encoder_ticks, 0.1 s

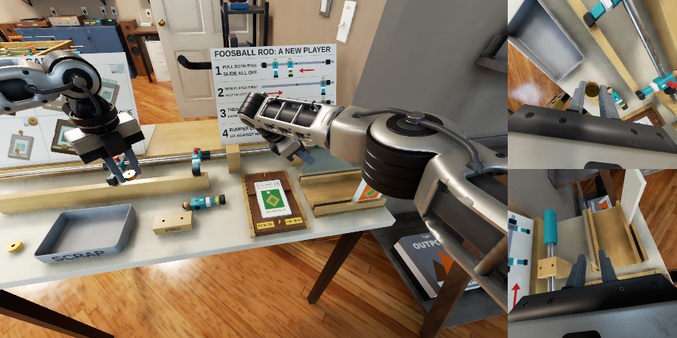R joints 86 -12 -104 38 60 -104 -57, 577 -78 109, 21 -67 -71, -96 -29 -1, 24. L joints 106 68 -105 107 -85 88 92, 416 333 147, 0 0 -100, 81 -58 0, 24. Torso joints 422. Base. Head 7 42. Camera 123 11 461, 73 10 -67, 13 -99 0
3026,1912,864,2484,2733,870,1397,24,3251,2825,850,3261,1082,3045,3094,24,422,0,0,2048,2133,2529

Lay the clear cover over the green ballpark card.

3027,1913,865,2485,2733,869,1397,0,3251,2825,850,3261,1082,3045,3094,13,422,0,0,2048,2133,2529
